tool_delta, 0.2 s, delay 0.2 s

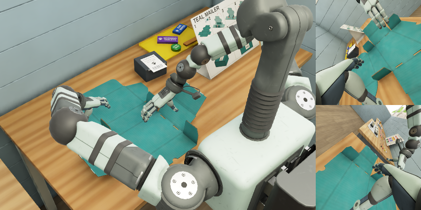R 14 875 834, -1 100 1, -90 0 -43, 81, tips 13 -21 98, 18 107 92, 3 107 94, -11 107 91. L -232 887 831, 1 100 -1, -60 -1 -80, 81, tips 12 30 91, 18 -108 91, 3 -109 92, -11 -109 89. Base. Camera 1010, 0 70 71, 100 0 0

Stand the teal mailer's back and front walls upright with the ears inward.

R562556509498482485500t500507504i500483512m500482511r500481511 L506480506500499513500t500489508i500518513m500518513r500518512 B500500500
